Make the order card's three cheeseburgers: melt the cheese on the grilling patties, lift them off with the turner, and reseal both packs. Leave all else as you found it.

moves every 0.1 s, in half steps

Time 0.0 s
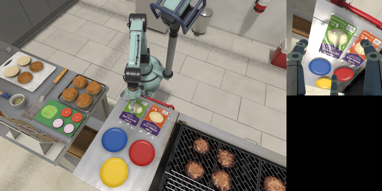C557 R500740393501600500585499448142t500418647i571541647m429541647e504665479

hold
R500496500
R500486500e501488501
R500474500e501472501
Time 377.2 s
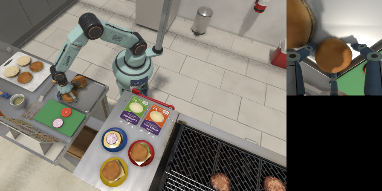C557 R389777423500600500481500402106t500439647i553531647m447531647e444653452

Rt500512500i491494500m509495500
Ri491494500m509495500
Rt500498500i499500500m501500500
Rt500498500i499500500m501500500
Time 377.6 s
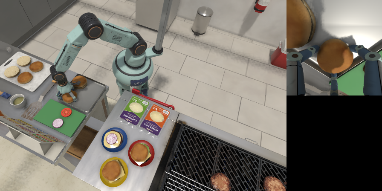C557 R389777423500600500481500402093t500446647i547527647m453528647e444653452

Rm501499500
hold
Rt500502500i498499500
Ri497498500m503499500
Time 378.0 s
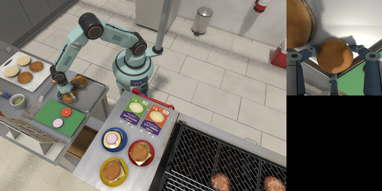C557 R389777423500600500481500402092t500446647i547527647m453527647e444653452

R500494500t500502500
R500464500
R500430500t500502500m502498500
R507408496
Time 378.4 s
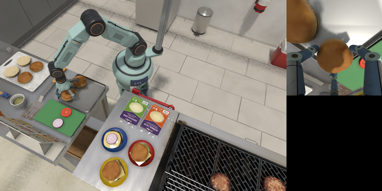C557 R389767423500600500481500402090t500447647i545526647m454527647e447649454

R516404487t500502500
R536422467i498499500m502499500
R555446445500500500500t500502500m503499500
R568472432i497499500
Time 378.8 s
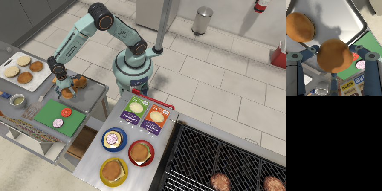C557 R398752415500600500481500402088t500448647i545526647m455526647e458641455

R575488428t500502500
R575496428
R575496428t500502499
R576496427t500502499i498498499
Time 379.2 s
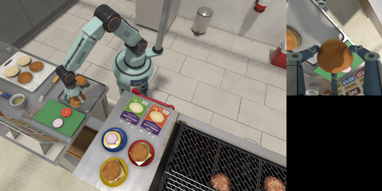C557 R415751399500600500481500402087t500449647i544526647m455526647e467639450

R575496428t500503499i497498499m503498499
R574496426
R575496425t500503500m504498500
R576496427t500503500i497498500m503498500
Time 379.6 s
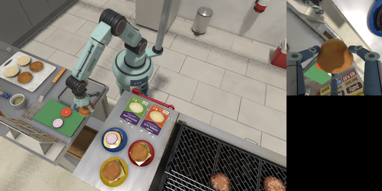C557 R431750383500600501481501402083t500450646i543524646m457525646e474640443

R576494427m503498500
R576494427t500503500m503498500
R575496428
R575496428
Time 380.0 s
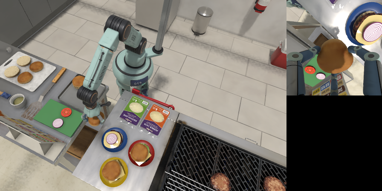C557 R448749367500600501481501402081t500452646i542524646m458524647e480643437

R575494425i498499500
R574496426
R574498426m501499500
R571510430t500501500
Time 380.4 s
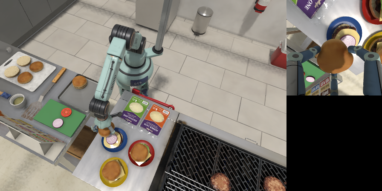C557 R464748351500600501481501402080t500452646i542524646m458524647e486648428

R567524438i499500500
R542542461
R513552487
R499550498
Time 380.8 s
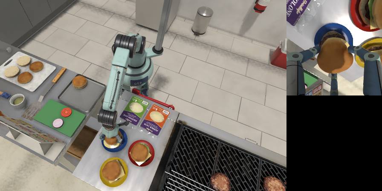C557 R472758345500600501481501402081t500452646i542524646m458524647e489656421

R498540501
R500522500t500497500i502501500m498501500
Rt500490500i508505500m492505500
Rt500486500i512507500m489507500
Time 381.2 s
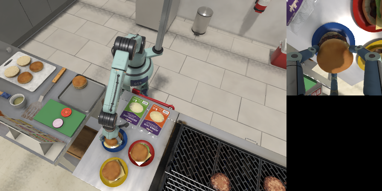C557 R472762344500600500481500402092t500446647i546527647m453527647e489658419

Ri511506500m490506500
Ri507504500
hold
Ri501500500
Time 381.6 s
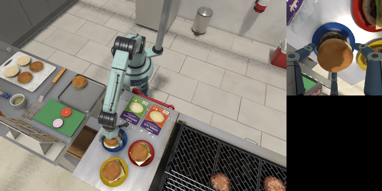C557 R472762344500600500481500402110t500437646i555532647m446532647e489658419

hold
hold
hold
hold
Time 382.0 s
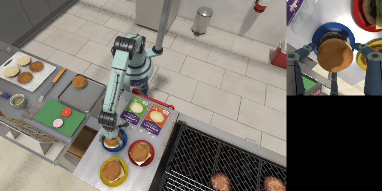C557 R472762344500600500481500402110t500437646i555531647m445532647e489658419

R500466500t500488500i510506500m490506500
R499430503t500481501i516510500m484509500
R496412517t500484500
R493414533t500491499
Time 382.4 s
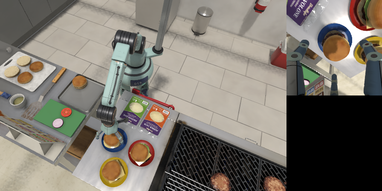C557 R471747347500600500481500402142t500420647i570541647m430540647e490652424

R488428558t500497499
R484450582
R480466594
R481472599
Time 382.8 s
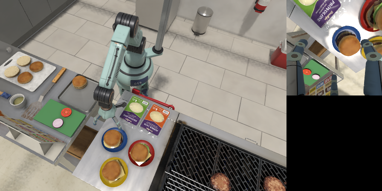C557 R467737364500600500481500402142t500417646i571541647m429541647e490639438

R478476598
R479476597
R481476599
R479476600
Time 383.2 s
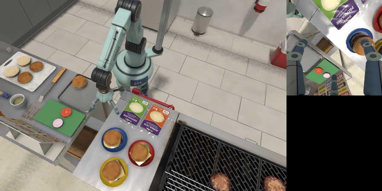C557 R463732386500600499481499402142t500417646i571541647m429541647e492629455

R479476600
R479476597
R479476597
R480476594
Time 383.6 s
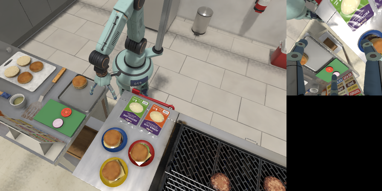C557 R458726407500600499481499402142t500417646i571541647m429541647e497624472

R484480577
R488486555
R492494529
R497498509
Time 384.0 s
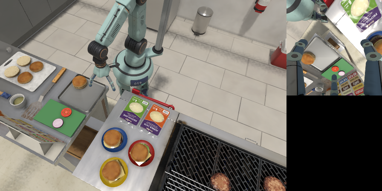C557 R456724417500600500481500402142t500417646i571541647m429541647e501622481

R500500500
hold
hold
hold
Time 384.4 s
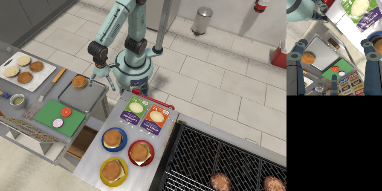C557 R456724417500600500481500402142t500417646i571541647m429541647e501622481

hold
hold
hold
hold
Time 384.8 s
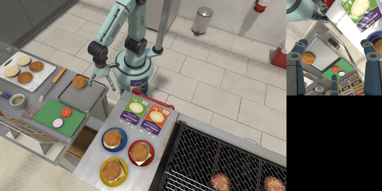C557 R456724417500600500481500402142t500417646i571541647m429541647e501622481

hold
hold
hold
hold
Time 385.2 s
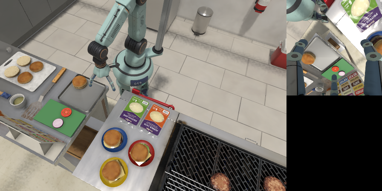C557 R456724417500600500481500402142t500417646i571541647m429541647e501622481

hold
hold
hold
hold
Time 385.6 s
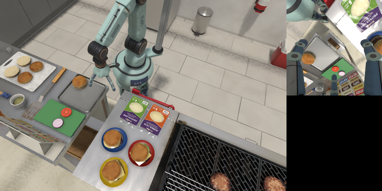C557 R456724417500600500481500402142t500417646i571541647m429541647e501622481

done
